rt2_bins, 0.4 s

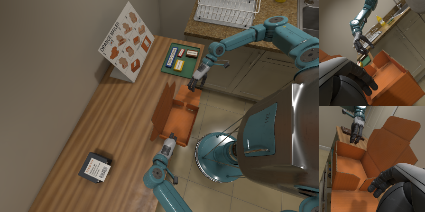R 407 -217 994, -8 34 -94, 64 74 21, 52, tips 15 13 124, 22 80 125, 4 80 125. L 458 136 993, -2 -32 -95, 6 95 -32, 32, tips 16 -23 124, 21 -70 125, 4 -70 125. Base. Camera 434 241 1762, 18 -34 -92, -95 -31 -7

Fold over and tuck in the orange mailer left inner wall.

0 102 92 109 167 189 66 86 128 124 128 128 132 128 128 132 128 128 129 108 126 128 128 170 128 128 128 128 128 128 128 128 128 128 128 128
